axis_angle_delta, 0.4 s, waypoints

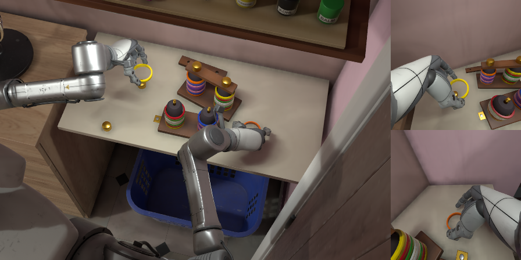R 680 -276 37, 68 15 -72, 19 -98 -3, 45, tips 12 9 134, 16 93 136, 7 47 80, -11 43 71. L 635 67 168, 10 -36 -93, -96 -29 1, 37, tips 12 -12 134, 17 -83 136, 7 -47 76, -11 -44 68. Base. Camera 13 -385 1287, 41 18 -89, 44 -90 2

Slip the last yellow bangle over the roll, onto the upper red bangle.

right position: 0.1 -0.3 -0.8; rotation: -0.12 0.13 -0.98 0.1; gripper: 4.5; thumb: 0.0 0.0 0.0; index: 0.0 0.0 0.0; middle: 0.0 0.0 0.0; ring: 0.0 0.0 0.0
left position: -2.2 -9.2 0.8; rotation: -0.01 0.03 -1.00 12.2; gripper: 2.2; thumb: 0.0 -0.3 0.0; index: 0.0 0.2 0.0; middle: 0.0 0.0 0.0; ring: 0.0 0.0 0.0
base: 0.0 0.0 0.0
